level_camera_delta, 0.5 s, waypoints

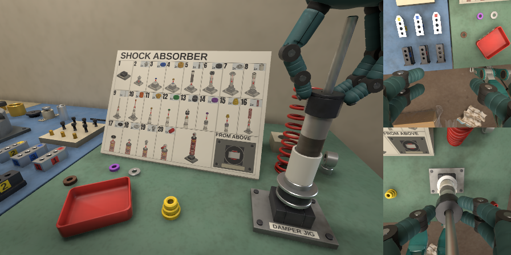R 168 48 223, 1 100 0, 98 -1 -21, 29, tips 0 -23 145, 12 22 146, -12 24 147. L -354 -32 274, 0 100 0, 93 0 -37, 60, tips 0 39 145, 12 -38 146, -12 -38 146. Base. Head 22 25. Camera 276, 0 42 91, 100 0 0

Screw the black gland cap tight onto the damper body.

R502500500501618500485t500518494i500488496m500484495 L500500500500500500501t500500500i500500500m500500500 B500500500
